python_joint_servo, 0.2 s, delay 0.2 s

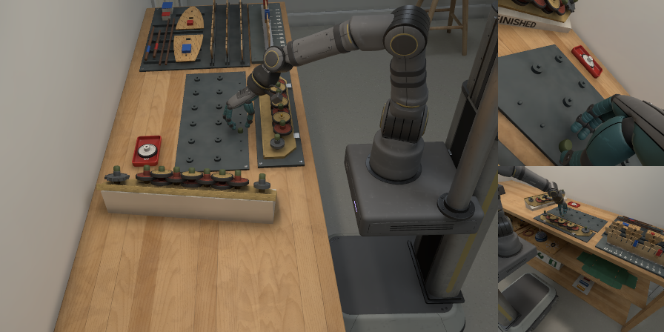R joints 110 -9 91 119 42 30 -48, 477 -68 853, 0 0 -100, 100 2 0, 24, tips 13 21 105, 20 58 106, 6 58 106. Torso joints 384. Base. Camera 427 983 1673, 2 -73 -68, -100 0 -4
arm.servo_j([1.920, -0.165, 1.588, 2.085, 0.726, 0.530, -0.837])
arm.gripper.move(0.024)
arm.move_thumb(0.013, 0.021, 0.105)
arm.move_index(0.020, 0.058, 0.106)
arm.move_middle(0.006, 0.058, 0.106)
torso.move(0.384)
base.move(0.000, 0.000, 0.000)

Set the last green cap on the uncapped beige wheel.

arm.servo_j([2.038, -0.170, 1.710, 2.102, 0.772, 0.501, -0.884])
arm.move_thumb(0.012, 0.021, 0.105)
arm.move_middle(0.006, 0.057, 0.105)
